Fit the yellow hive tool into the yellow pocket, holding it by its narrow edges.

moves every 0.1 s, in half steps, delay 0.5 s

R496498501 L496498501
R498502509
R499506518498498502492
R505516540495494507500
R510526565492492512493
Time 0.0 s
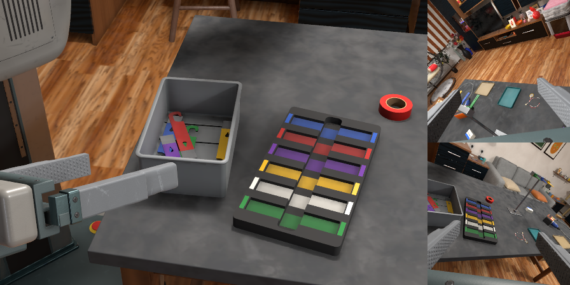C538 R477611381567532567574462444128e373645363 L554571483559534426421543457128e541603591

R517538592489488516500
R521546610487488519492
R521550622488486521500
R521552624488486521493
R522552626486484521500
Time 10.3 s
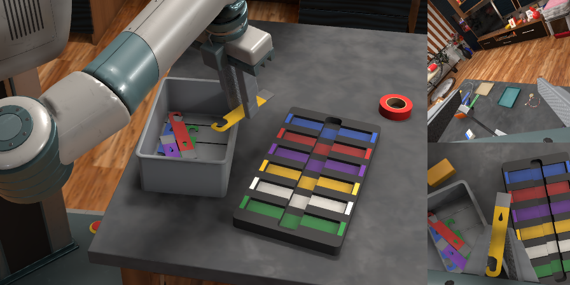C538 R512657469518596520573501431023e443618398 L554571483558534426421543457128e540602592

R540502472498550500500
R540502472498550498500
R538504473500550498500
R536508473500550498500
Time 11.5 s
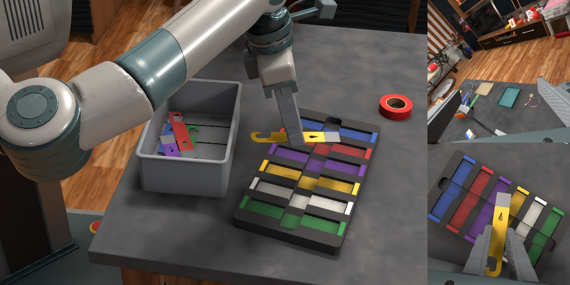C538 R532662455526596499493501400023e448617406 L554571483558534426421543457128e540602592

R503520495
R500508498
hold
hold
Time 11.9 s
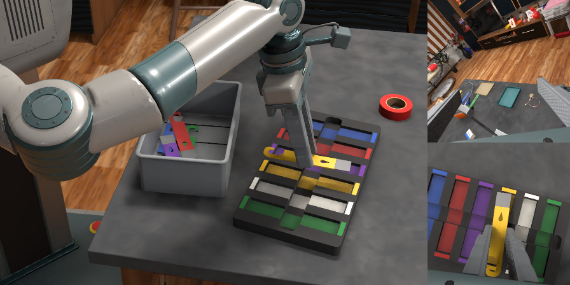C538 R536670452525597493470501405023e450620410 L554571483559534426421543457128e540602592

hold
R498504500
R498510500502500500500
R498516500
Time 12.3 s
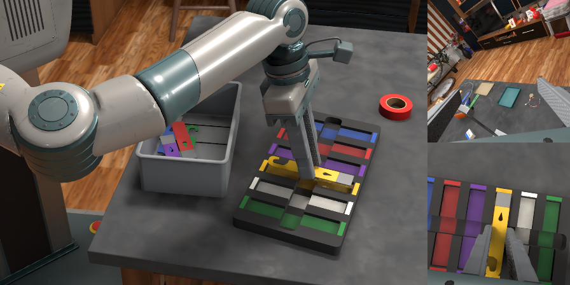C538 R537674451525596490463500407023e450623412 L554571483558534426421543457128e540602592

R496518501
R496518501
R496516503
hold
R498504500
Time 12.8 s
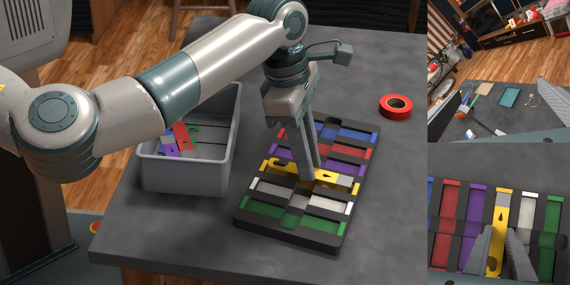C538 R537675451525596490463500407023e450623412 L554571483558534426421543457128e540602592

hold
hold
R498498500500500500513
hold
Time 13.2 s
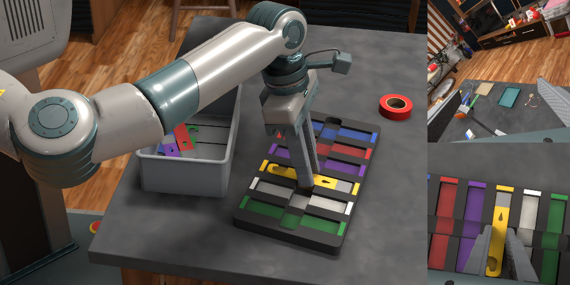C538 R537679451525596491463501407023e450625412 L554571483558534426421543457128e540602592

hold
hold
R496490501
R494478501
R490458502497500494506
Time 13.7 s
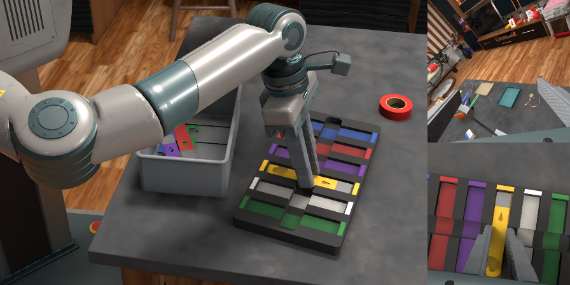C538 R537679451525596491463501407036e450626412 L554571483558534426421543457128e540602592

R483438505493500485500e492488481
R475424509489500474509e486486468
R470416512485502464500
R466414513484502458509
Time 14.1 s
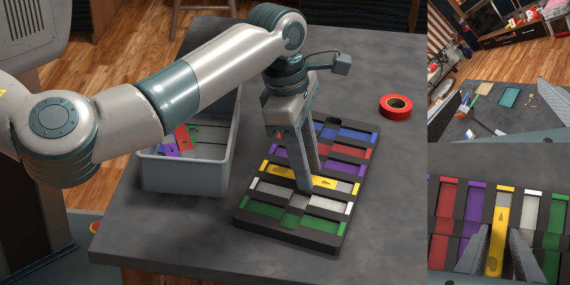C538 R537679452525596491463501407036e450625412 L554572483558534426421543457128e540602592

R464414515481500455500e482460457
R464420515482500457507e484448460
R466424515482500459500e490438469
R470436512485500466503e494446481
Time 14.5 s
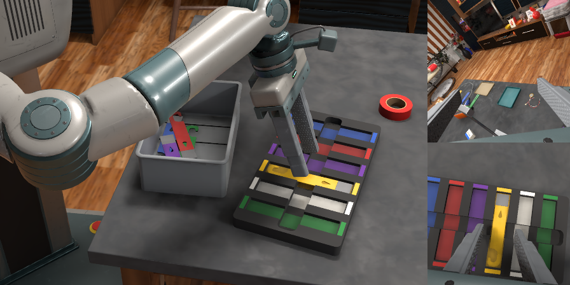C538 R534668453536592486463500407051e448623407 L554571483558534426421543457128e540602592

R477450508489500476500e498458490
R485468505493500485500
R491482504
hold
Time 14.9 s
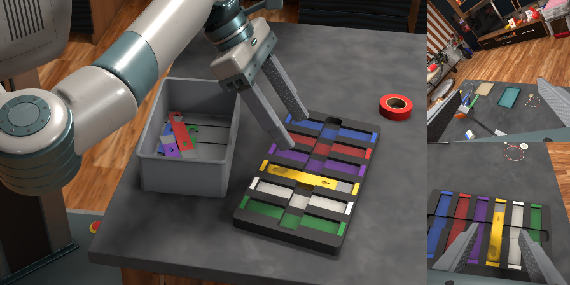C538 R529654455558578477462500407067e445615400 L554571483558534426421543457128e540602592

hold
hold
hold
hold
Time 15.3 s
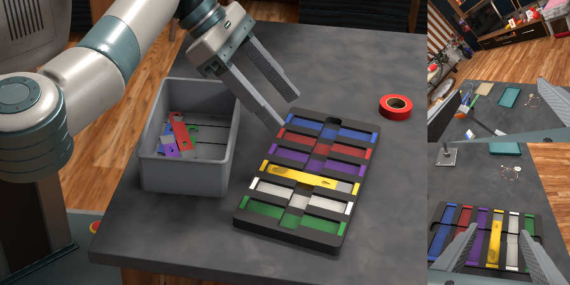C538 R526648456566570473462500407070e444610398 L554571483558534426421543457128e540602592

hold
hold
hold
hold
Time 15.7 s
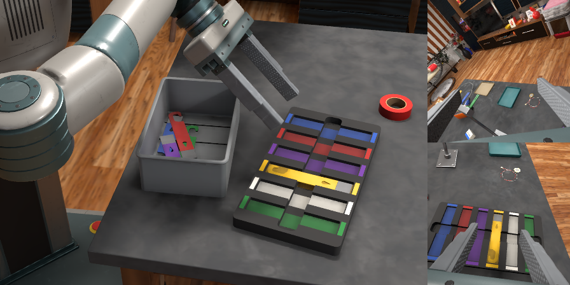C538 R526648456566570473462500407070e444610398 L554571483558534426421543457128e540602592

hold
hold
hold
hold
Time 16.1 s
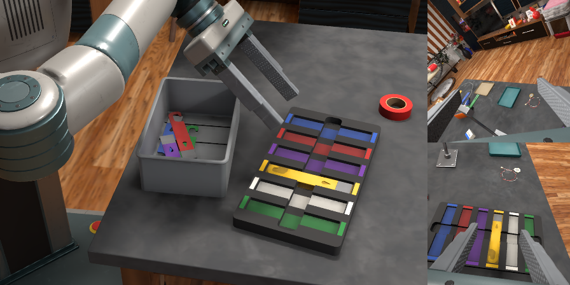C538 R526648456566570473462500407070e444610398 L554571483558534426421543457128e540602592

done
